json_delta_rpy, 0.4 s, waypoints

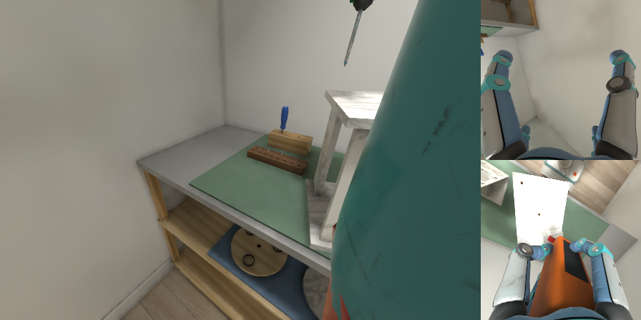R 184 -522 527, 3 3 -100, 96 -29 2, 35, tips 0 -23 122, 26 0 122, 0 26 123, -22 0 122. L 399 352 233, 74 -67 -2, 49 57 -66, 126, tips 0 86 115, 86 0 115, 0 -86 115, -86 0 115. Base. Head -55 30. Camera 127 -74 401, 50 -71 -50, -82 -58 0

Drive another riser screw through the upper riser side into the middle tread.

{"right": {"position": {"x": 95.5, "y": -59.3, "z": -96.4}, "rotation": {"roll": 10.6, "pitch": 2.7, "yaw": -21.7}, "grip": 0.17, "thumb": {"thumb_x": 0.0, "thumb_y": 36.9, "thumb_z": -28.9}, "index": {"index_x": -48.8, "index_y": 0.0, "index_z": -45.0}, "middle": {"middle_x": 0.0, "middle_y": -48.3, "middle_z": -46.2}, "ring": {"ring_x": 45.7, "ring_y": 0.0, "ring_z": -45.7}}, "left": {"position": {"x": 0.4, "y": -0.1, "z": -0.2}, "thumb": {"thumb_x": 0.0, "thumb_y": -0.1, "thumb_z": 0.0}, "index": {"index_x": -0.4, "index_y": 0.0, "index_z": 0.1}, "middle": {"middle_x": 0.0, "middle_y": -0.3, "middle_z": 0.1}, "ring": {"ring_x": 0.0, "ring_y": 0.0, "ring_z": 0.5}}}
